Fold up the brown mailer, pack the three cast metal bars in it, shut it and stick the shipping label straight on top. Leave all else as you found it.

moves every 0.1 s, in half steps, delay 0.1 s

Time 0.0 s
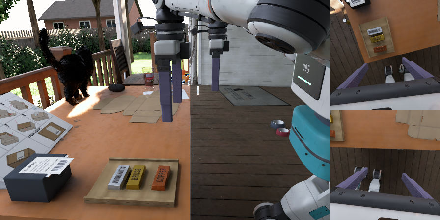C520 R547554465500600500522500597128e600498516 L502549386500600500522500597128e537494321

hold
R500494500 L500494500
R500480500e500482500 L500480500e500482500
R500464500e500464500 L500464500e500464500
R500454500e500456500 L500454500e501456502
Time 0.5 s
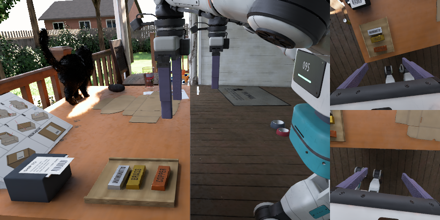C520 R547551465500600500522500597128e600497516 L502546386500600500522500597128e537493321

R500454500e499458498 L500454500e501458502
R500458500e500460500 L500458500e500460500
R500462500e500460500 L500462500e500460500
R500474500e501464502 L500474500e499464496
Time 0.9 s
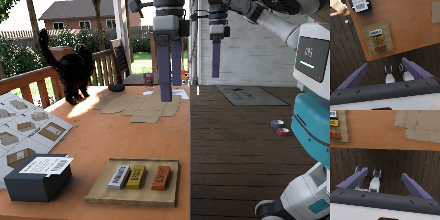C520 R547541465500600500522500597128e600487516 L502536386500600500522500597128e537483321

R500490500 L500490500
hold
hold
hold
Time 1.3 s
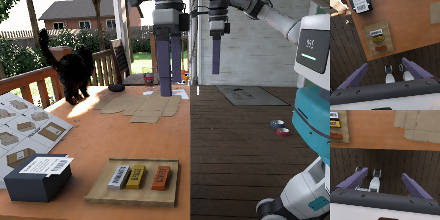C520 R547539465500600500523500597128e600483516 L502534386500600500522500597128e537479321

hold
hold
B500500495
B501500487
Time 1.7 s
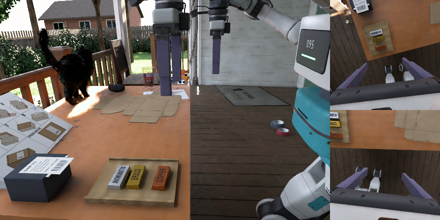C520 R547539465500600500523500597128e600483516 L502533386500600500523500597128e537479321

B501500479
R501500502 B501500471
L501500502 B501500463
B502500456
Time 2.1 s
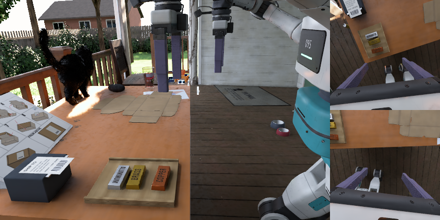C520 R552539471500600500530500595128e608483518 L502533396500600500530500595128e533479327

B502500449
B502500443
L501498502 B502500437
R501500502 B503500432
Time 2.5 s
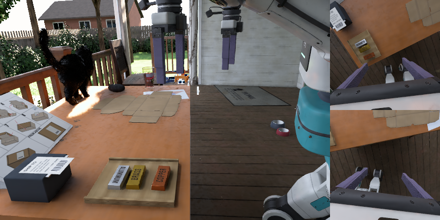C520 R566539483500600500545500589128e627483520 L504533417500600500545500589128e523479343

R501500502 B503500428
B503500425
B503499423
B503499421
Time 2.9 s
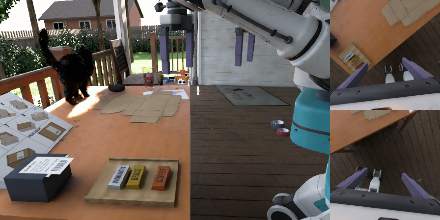C520 R587539495500600500564500577128e654483518 L511533446500600500564500577128e514479368

B503500420
B503500420
L500500500 B504500421
B504500423
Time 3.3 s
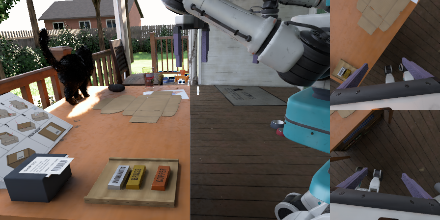C520 R613539503500600500581500558128e684483508 L527533474500600500581500558128e510479398

B503500425
B502500429
B502500433
B503500438
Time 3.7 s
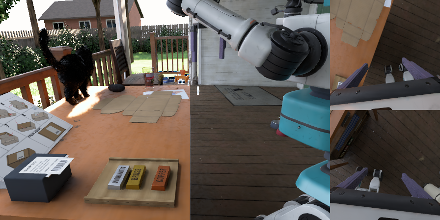C520 R637539504500600500592500538128e708483493 L548533495500600500592500538128e514479426

B503500444
L497500499 B502500450
B501499457
B501499465
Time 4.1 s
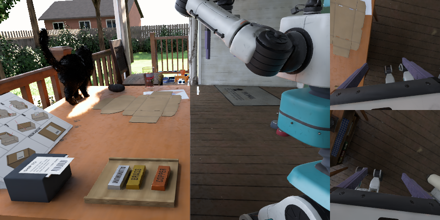C520 R655539502500600500597500522128e724483478 L565533508500600500597500522128e521479447

B501500473
R498500501 B501501480
B501500488
R498500501 L497500499
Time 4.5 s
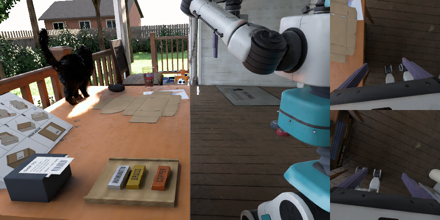C520 R663539500500600500599500515128e730483469 L574533513500600500599500515128e525479456

B506500500
B514500501
B523500500
B531500500
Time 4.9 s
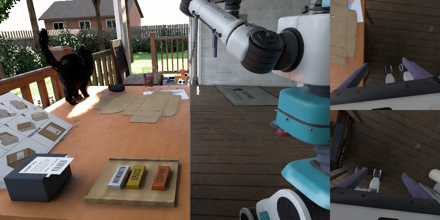C520 R663539504500600500599500514128e730483471 L573533517500600500599500515128e525479459

B539500500
B546500500
B552500500
B557500500
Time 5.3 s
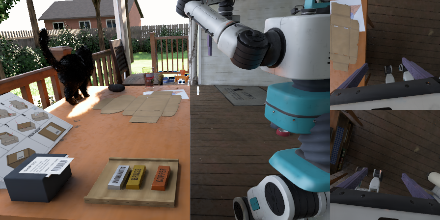C520 R660539522500600500599500514128e728483488 L571533535500600500599500515128e523479476

B562500500
B565500500
B567500500
B568500500
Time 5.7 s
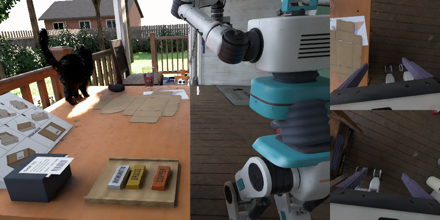C520 R656539550500600500599500514128e724483515 L566533563500600500599500515128e519479503

B567500500
B566500500
B564500500
B561500501
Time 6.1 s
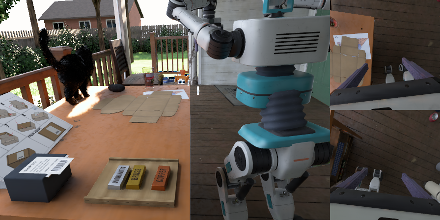C520 R652539580500600500599500514128e720483545 L562533593500600500599500515128e515479533

B557500501
B551500500
B545500500
B538500500
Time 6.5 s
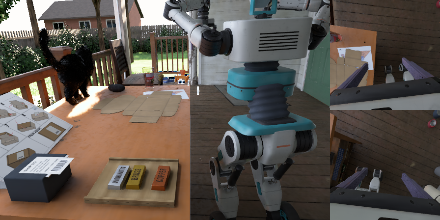C520 R648539604500600500599500515128e716483571 L558533617500600500599500515128e511479558

B530500500
B522500500
B513500500
B505500500
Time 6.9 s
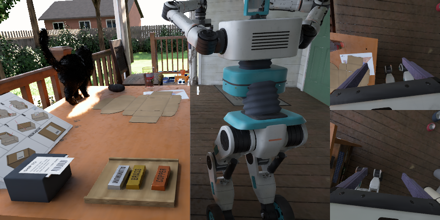C520 R646539617500600500599500515128e714483585 L557533629500600500599500515128e509479572

B501500504
B500500512
B501500521
R498500501 B502500529
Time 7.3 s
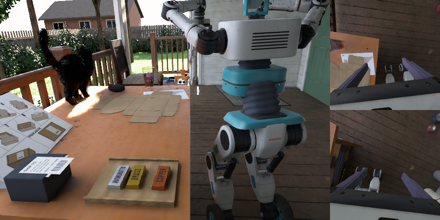C520 R644539618500600500599500517128e712483588 L554533628500600500599500517128e508479572

B502500537
B502500544
R497500499 L497500499 B502500551
B502500558
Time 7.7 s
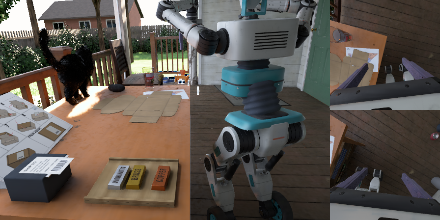C520 R630539622500600500596500529128e703483599 L540533622500600500596500529128e502479561

B503500563
B503501568
B503501572
L499500498 B503500575
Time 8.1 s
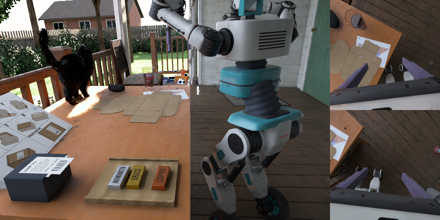C520 R607539625500600500588500548128e684482617 L519533607500600500588500548128e494479540

B503500578
B503500579
B503500580
B503500579
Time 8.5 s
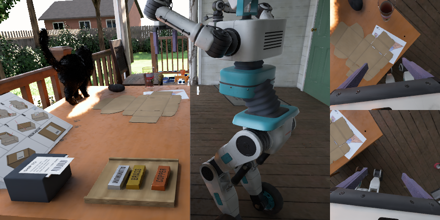C520 R580539623500600500574500568128e657482634 L499533584500600500574500568128e490479514

B503500578
B503500576
B503500573
B503501569
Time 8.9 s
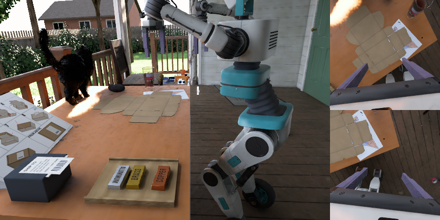C520 R554539615500600500555500583128e626482644 L485533557500600500555500583128e493479486

B503501564
B502500559
B502500553
B502500546
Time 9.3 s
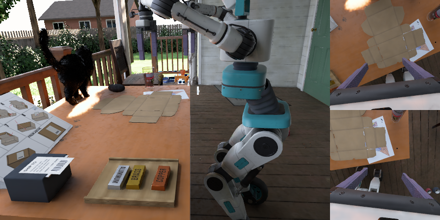C520 R535539603500600500538500592128e599482646 L478533533500600500538500592128e501479465

B502500538
L501500502 B501500530
R501500502 B501500522
L501500502 B500500514
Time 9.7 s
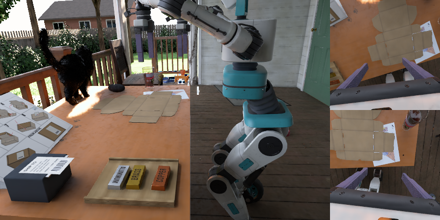C520 R525539595500600500528500596128e582482644 L477533519500600500528500596128e508479453

R501500502 L499500503 B500500507
hold
hold
hold
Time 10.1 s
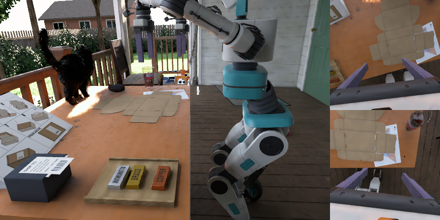C520 R524539594500600500526500597128e579483644 L477533517500600500526500597128e509479451

hold
R473524485 L522526507500478500460
R445548468500498500500 L543554516500454500460
R436558461 L547566516500446500460
R436558461500498500500 L547564516500446500500
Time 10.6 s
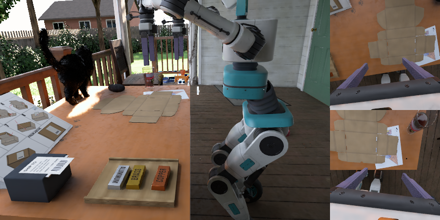C520 R518544591500600500525500597128e573483641 L482539519500600500509500600128e509479450

R436556462501496502500 L550560517502448499500e500500500
R434556463 L548562518501448497460e500498506
R436556462499498503500 L548562518501446497460
R436556462e444520455 L550562517500446500460
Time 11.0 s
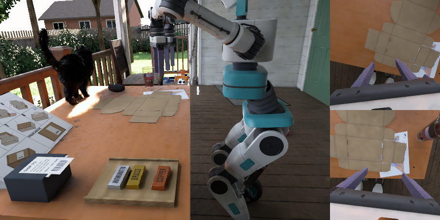C520 R504557582501600501523499597128e559487632 L492553523500600500468500595068e509480450

R434556463499496503500e445522451 L550560517500448500460
R434556463 L548560518502448499472
R434558461499498503500 L548562518502446499500
R436558461501498502500 L548562518502446499500
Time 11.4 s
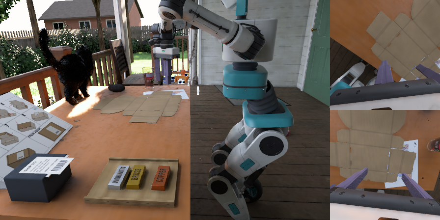C520 R490569573501600500521500598128e546493622 L503567527500600500433500574000e508480455

R436556462501498502500 L548562518502448499500
R434556463499496503500 L550562517500448500500e499502548
R434556463 L548560518500446500500e504498554
R440552465501498502500 L545556517500450500500
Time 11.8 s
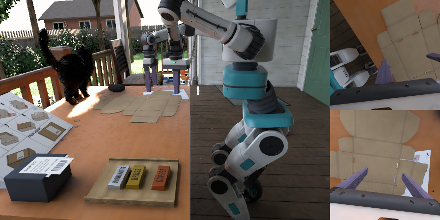C520 R476582564501600500519500598128e536502607 L514581531500600500409500541000e507481464

R462532478 L527534509502470499500
L510510503502490499500
hold
hold
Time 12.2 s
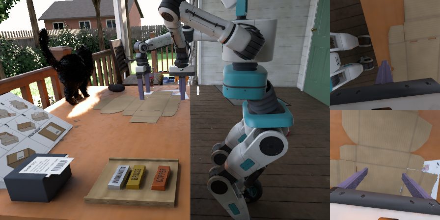C520 R468589559501600500518499598128e532509596 L520589534500600500402500518000e507481472

hold
hold
R500534500 L493534503
R498564501 L486564508
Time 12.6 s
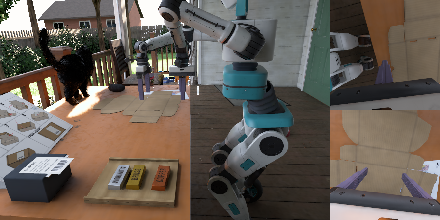C520 R468589560500600500518500598128e532509597 L520589534500600500402500518000e507481472

R500560500 L490554506
R500534500 L494526502
R500524500 L498514501
R502526499 L496514500
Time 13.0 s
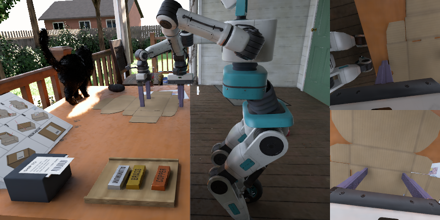C520 R468600560500600500518500598128e531515596 L518599535500600500402500518000e505487476

R506528500 L486508503
R510530498 L478504504
L480500503
R510530498 L486494503
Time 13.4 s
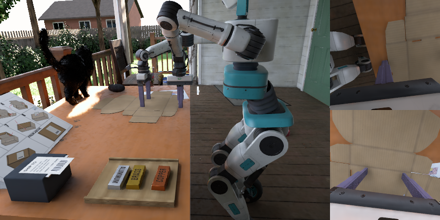C520 R468600560499600500519500598128e531515596 L516601535500600500402500518000e504489476

L486486503
L484476504
L482470505502500506500
L481466505503500507500
